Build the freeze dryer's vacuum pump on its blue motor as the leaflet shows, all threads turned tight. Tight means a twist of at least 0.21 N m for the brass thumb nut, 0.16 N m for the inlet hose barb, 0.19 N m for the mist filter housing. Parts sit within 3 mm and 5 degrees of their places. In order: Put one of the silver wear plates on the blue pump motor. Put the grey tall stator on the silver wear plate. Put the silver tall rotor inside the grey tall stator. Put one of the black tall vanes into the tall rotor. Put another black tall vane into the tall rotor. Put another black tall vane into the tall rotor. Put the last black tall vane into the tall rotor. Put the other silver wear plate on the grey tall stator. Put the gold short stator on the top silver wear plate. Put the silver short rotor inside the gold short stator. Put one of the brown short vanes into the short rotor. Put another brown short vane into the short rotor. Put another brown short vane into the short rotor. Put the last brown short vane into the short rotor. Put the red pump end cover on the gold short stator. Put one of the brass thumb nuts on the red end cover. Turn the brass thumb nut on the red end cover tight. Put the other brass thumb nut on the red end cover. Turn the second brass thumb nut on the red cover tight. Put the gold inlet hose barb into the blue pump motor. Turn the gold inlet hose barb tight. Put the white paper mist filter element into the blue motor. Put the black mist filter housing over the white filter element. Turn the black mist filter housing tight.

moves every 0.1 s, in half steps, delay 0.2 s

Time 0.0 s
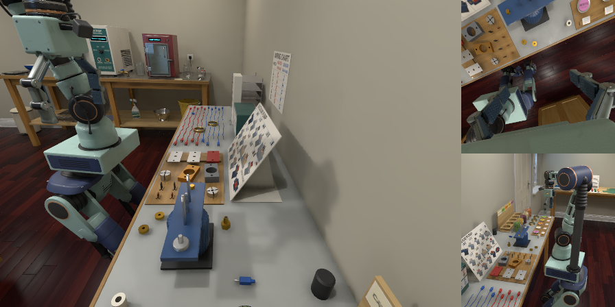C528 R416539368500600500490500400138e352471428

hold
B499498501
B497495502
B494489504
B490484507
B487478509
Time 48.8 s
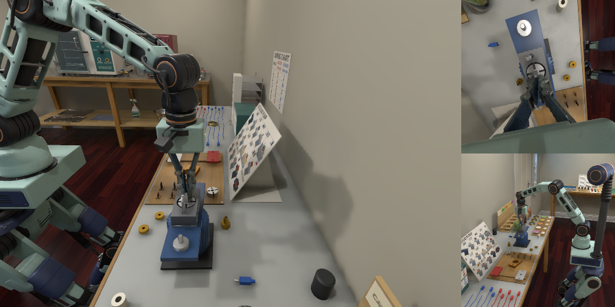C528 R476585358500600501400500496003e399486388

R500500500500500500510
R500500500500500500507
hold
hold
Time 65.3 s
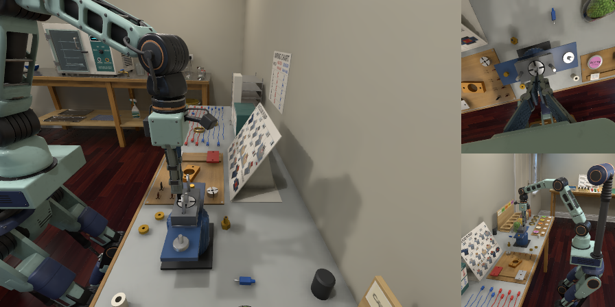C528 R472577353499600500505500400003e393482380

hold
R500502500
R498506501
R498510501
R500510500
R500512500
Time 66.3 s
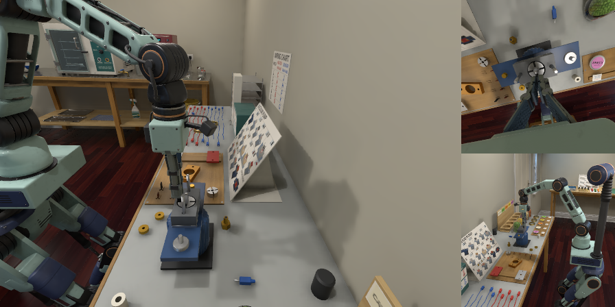C528 R472580353499600500504500400003e393483380

R502510499
R502512501
R500512500
R500508500
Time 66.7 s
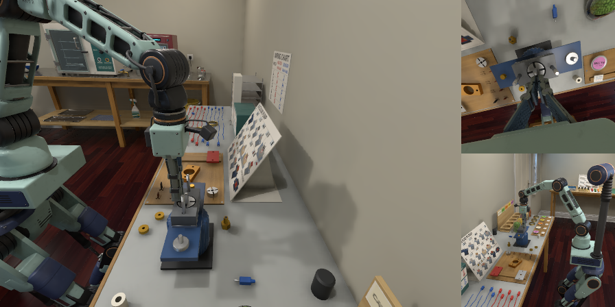C528 R472583353499600500504500400003e394483380

hold
hold
hold
R500500500500500500510
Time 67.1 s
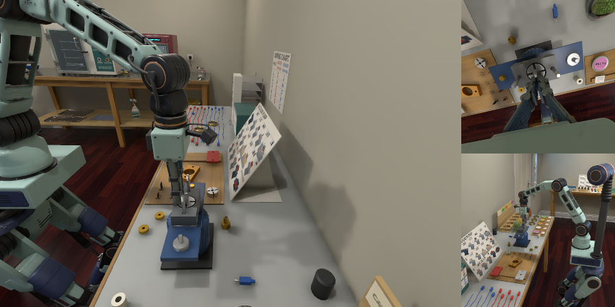C528 R472584353499600500504500400003e395484380

R500500500500500500507
hold
hold
R500494500
R500482500
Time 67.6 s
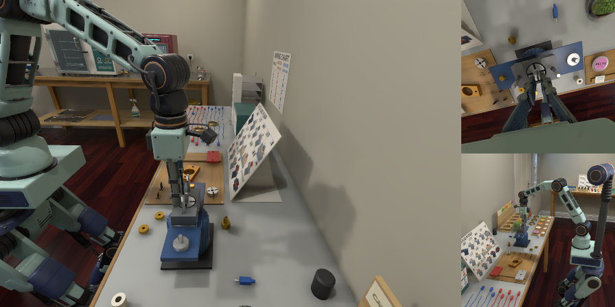C528 R472584353499600500504500400013e395484380

R500458500
R500432500
R498424507500504500500
R493434517500510500500
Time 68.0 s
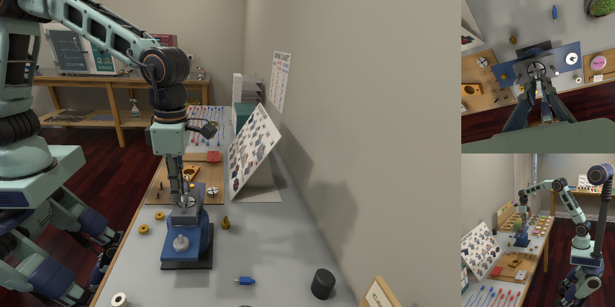C528 R472580353499600500504500400013e394483380

R485452538500522500500
R472476565502538499500
R461500591502552499500
R455514604501562502500
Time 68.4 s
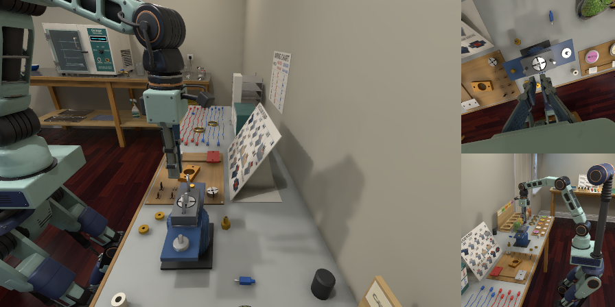C528 R470566357500600500496500400013e388479383

R451526607501568502500
R450540601500570500500
R448556597502570501506
R451568586502568501500
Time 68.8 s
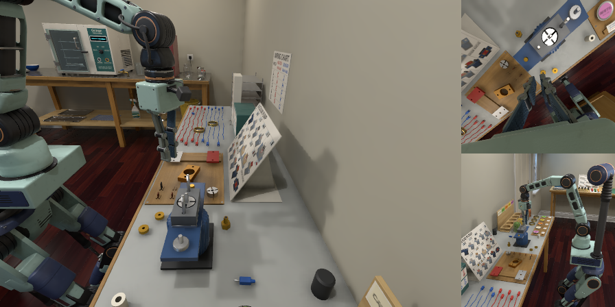C528 R460568379500600500453500412013e377474391

R452580582502570501500
R453582577500568500500
R455582570500564500500
R457584565502560499500
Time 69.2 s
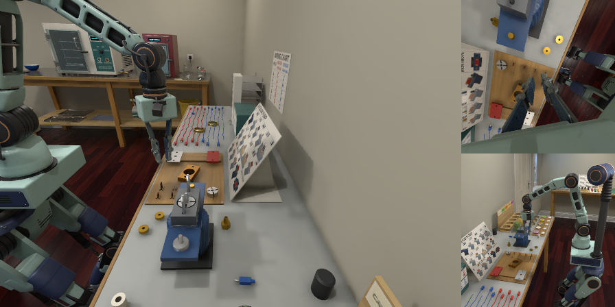C528 R449583398499600500415500448019e372472396

R468578552502546499500
R479570534502530499500
R488558516502516499500
R495536506
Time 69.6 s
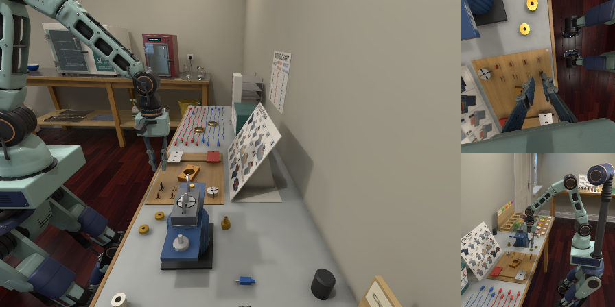C528 R440601412500600500401500488019e375473402

R499518502
R500508500500500500500
hold
hold
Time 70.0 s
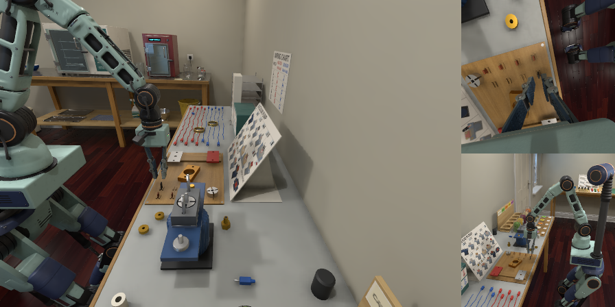C528 R438610415500600500400500495019e380476405

hold
R500508500
R500518500
R500526500
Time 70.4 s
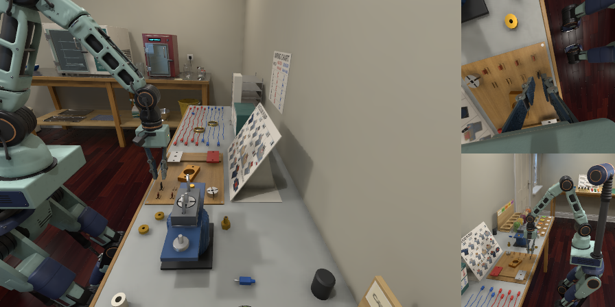C528 R438610414500600500400500495019e380476405

R500530500
R500526500
R498518501
hold
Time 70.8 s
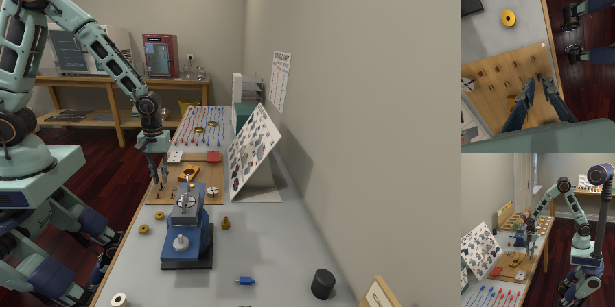C528 R438616414500600500400500495019e384478406

R500502500500500500481
hold
hold
hold
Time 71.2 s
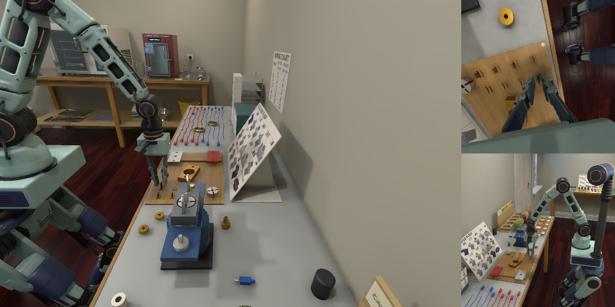C528 R438618414500600500400500495015e385478407

hold
hold
hold
R500490500
R500478500
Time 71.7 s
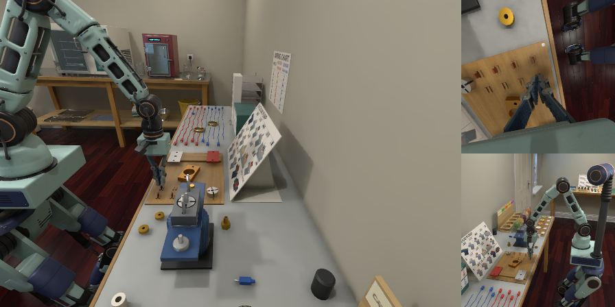C528 R438618414500600500400500495003e385479407

R500460500
R501444498
R509422483
R520406464
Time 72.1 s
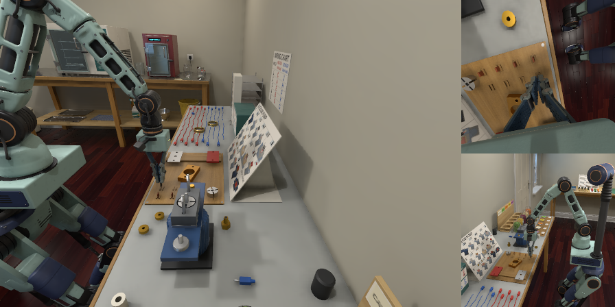C528 R438613414500600500400500495003e382477405

R532408446
R540414431
R542420424
R544418419
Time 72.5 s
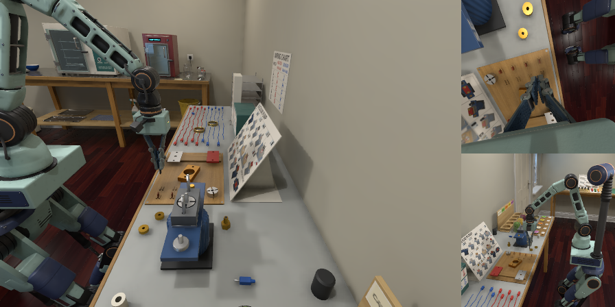C528 R442594407500600500400500495003e372472400

R545422421
R546424419
R547432416
R551440409
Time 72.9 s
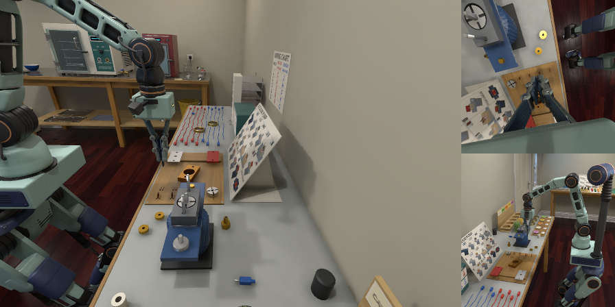C528 R452576391500600501400500495003e372472396

R555454406
R557464401
R556480403
R553492408
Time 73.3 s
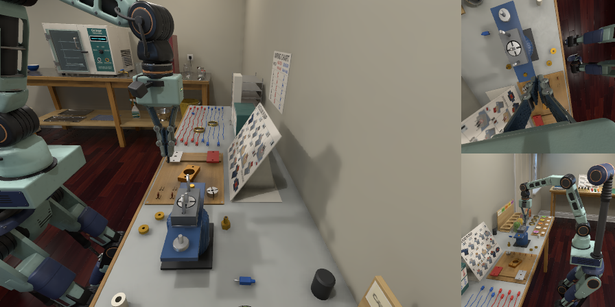C528 R463563372499600501400499495003e380475392

R544508426
R532522446
R518540471
R507552489
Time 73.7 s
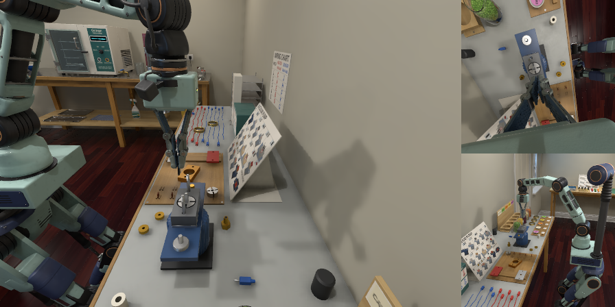C528 R474560353499600501400499495003e394483385

R501560498
R500556500
R500542500
R500526500
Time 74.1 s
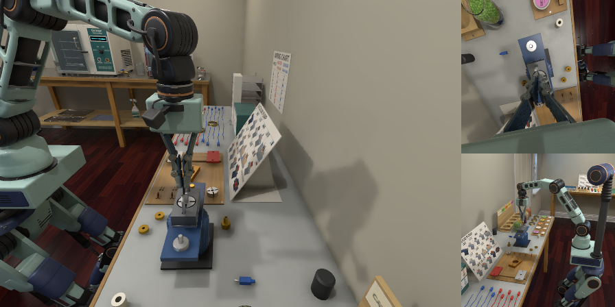C528 R477571349499600501400500495003e398486383

R500512500
hold
hold
hold
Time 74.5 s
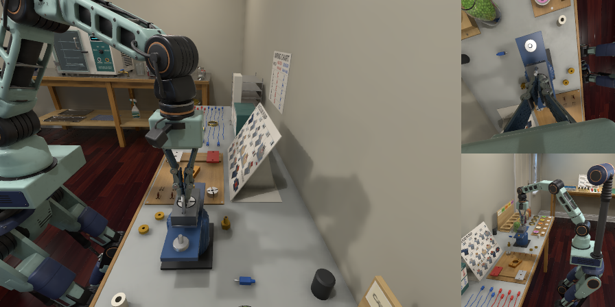C528 R477577349500600501400500495003e400487383

R498504499
R498508499
R499510498
R500510500
R500510500
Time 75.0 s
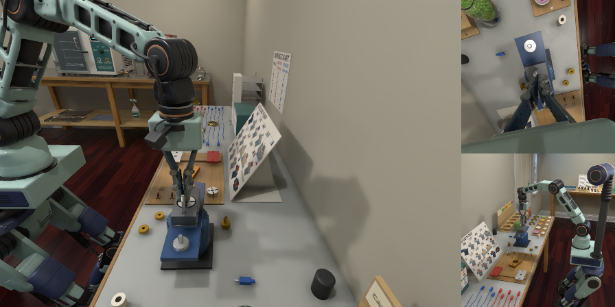C528 R477578349500600501400500495003e400487383

R500510500
R500510500
R500510500
R499508502
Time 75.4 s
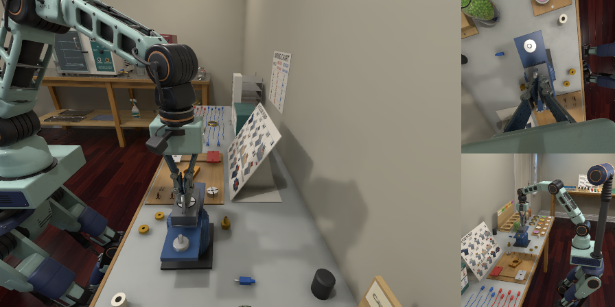C528 R477581349500600501400500495003e400487383

R499508502
R500510500
R500510500
R500510500
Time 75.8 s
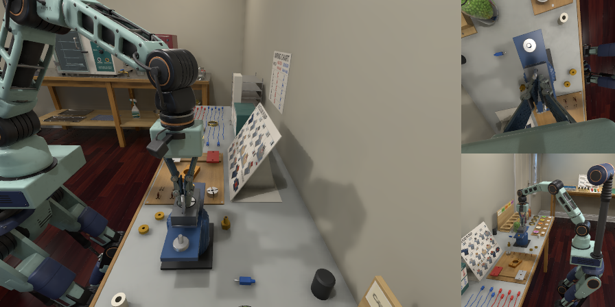C528 R477583349500600501400500495003e400487383

R500508500
hold
R500502500
hold
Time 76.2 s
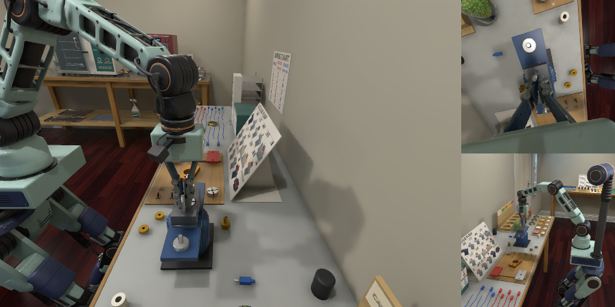C528 R477585349500600501400500495003e401488383

hold
R500500500500500500510
R500500500500500500507
hold
hold
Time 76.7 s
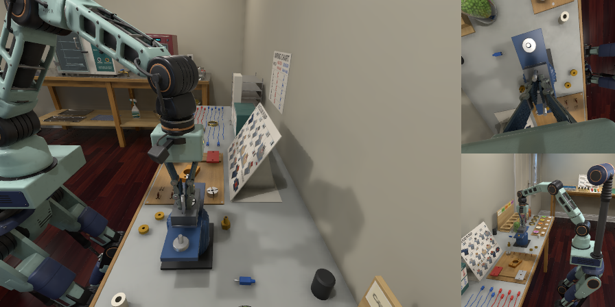C528 R477585349500600501400500495010e401488383

R500498500
R500488500
R500470500
R500446500
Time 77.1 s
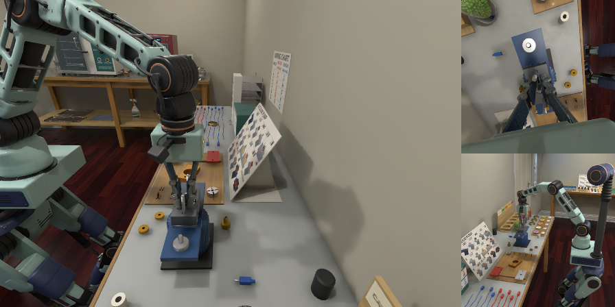C528 R477584349500600501400500495013e401488383

R499426502
R498424513501496502500
R494440529501490502500
R488466556500482500500
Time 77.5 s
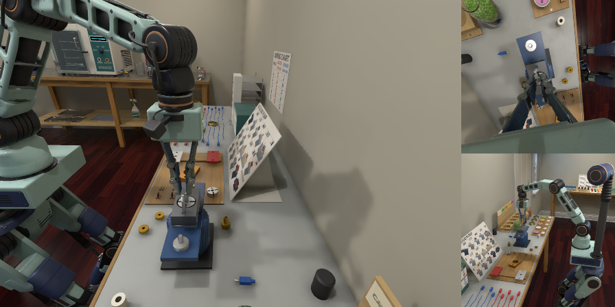C528 R477571349500600501400500495013e398486384

R480488584500472500500
R473504602500466500500
R471514616501462502500
R468522619501460502500
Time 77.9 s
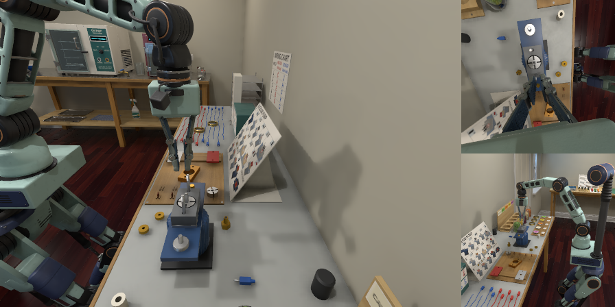C528 R473565363500600500402500479013e392481388

R469528616500460500540
R466534615500458500540
R466538609502460501540
R468544606502460501540
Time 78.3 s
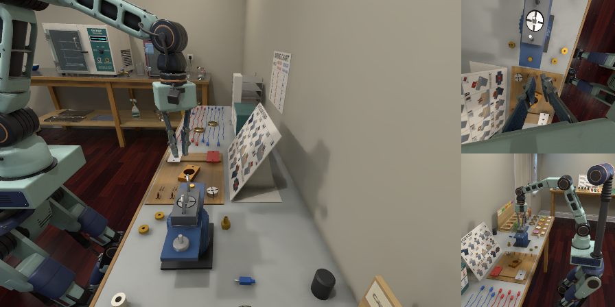C528 R466571389500600500413500450021e383476395

R467548611501460502540
R465548611500460500540
R466548607502460499540
R466546607502462499532
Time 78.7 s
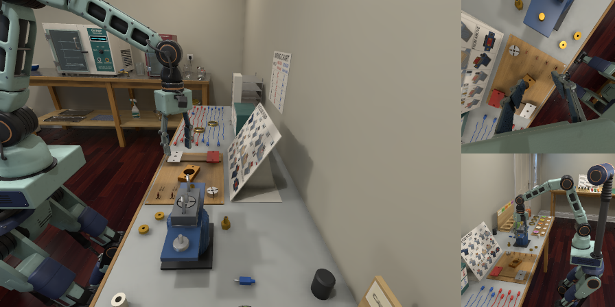C528 R458580413499600500433499426075e380475400

R466548609502462501500
R465548611502460501500
R465548609500460500500
R466546607500460500500
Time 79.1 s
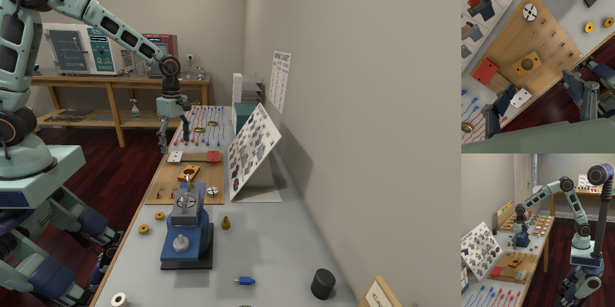C528 R450591437499600500458499409114e381476406

R466548609502460499500
R467550602502462499500
R471550595502466499500
R478556570502474499500
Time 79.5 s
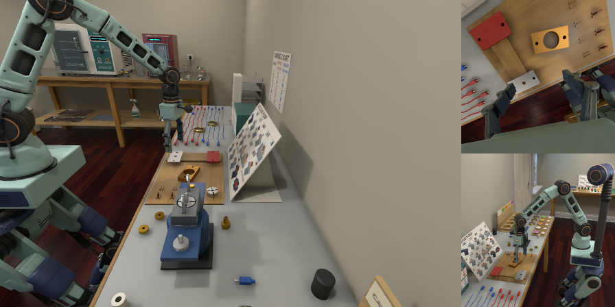C528 R442602460499600499487499401114e385481416

R488558541502484499500
R495544516
R497528505
R500512500
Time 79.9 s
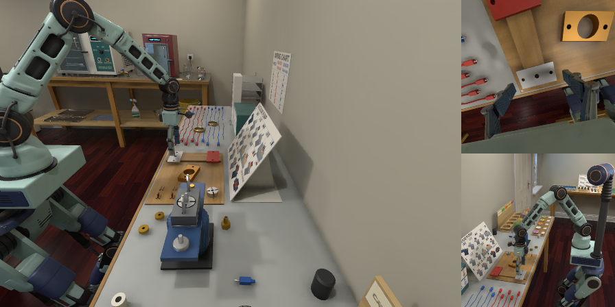C528 R438613473499600499504499400114e390487425

hold
hold
hold
R500506500
R498514501
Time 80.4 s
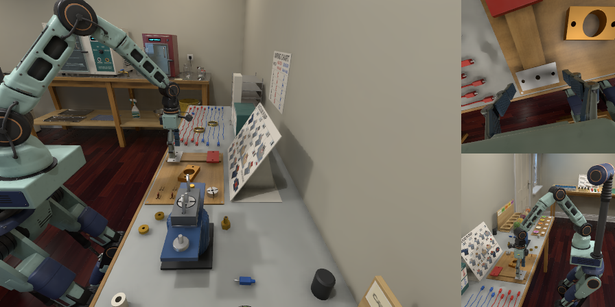C528 R438616473499600500504500400114e392489426

R498524501
R498526501500498500500
R500522500
R500514500
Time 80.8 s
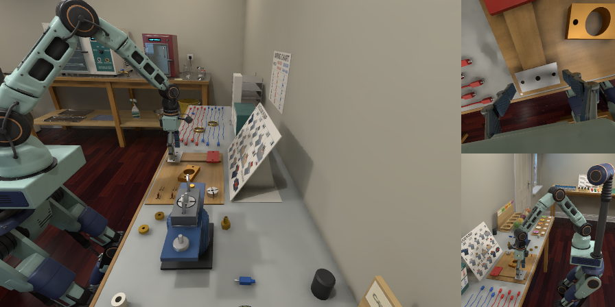C528 R437619474499600500504500400114e393490427

R500506500
R500502500500500500486
hold
hold
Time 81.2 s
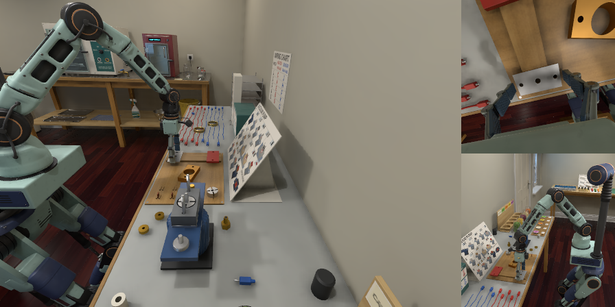C528 R437622474499600500505500400114e394491428

hold
R500498500
R500488500500500500494
R502472499
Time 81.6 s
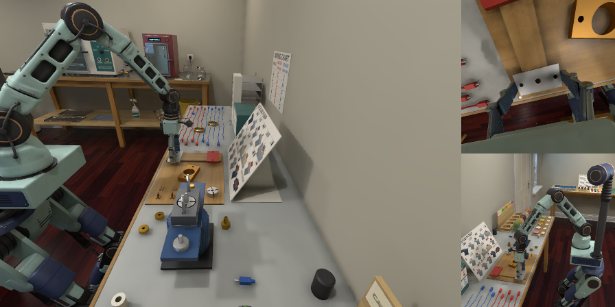C528 R437622474499600500505500400104e394492428

R503444495
R505422488
R510416464
R519426438
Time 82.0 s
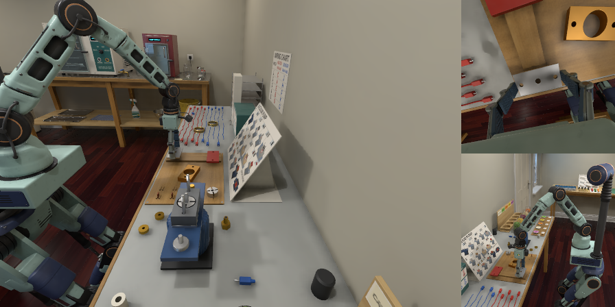C528 R438614473499600500505500400104e392489426

R528434414
R531444398
R532448394
R532450394
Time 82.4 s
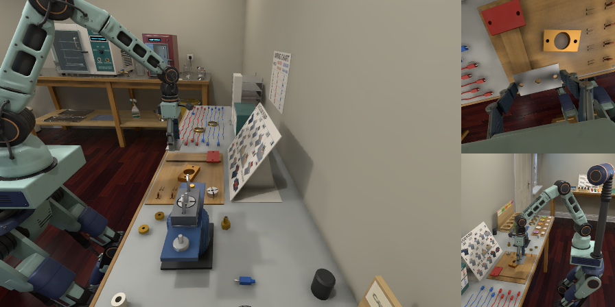C528 R443598458499600501505501400104e385481415

R532450394
R531450396
R533450396
R532448394
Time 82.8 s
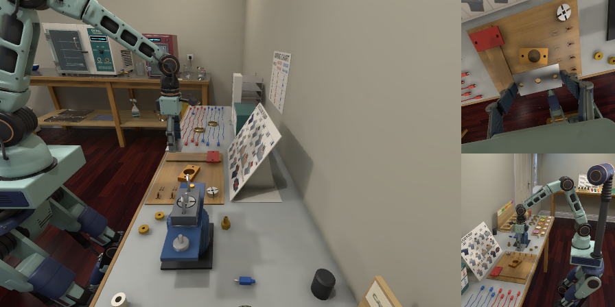C528 R450588435499600501505501400104e381476404

R534448393
R533452396
R534454391
R532460392
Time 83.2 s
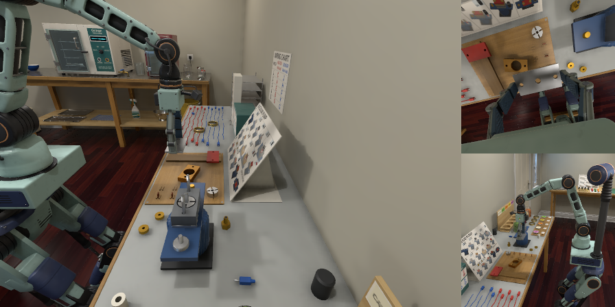C528 R457576412499600501505501400104e378474397

R535464389498502499500
R536472386
R536480386
R534488387
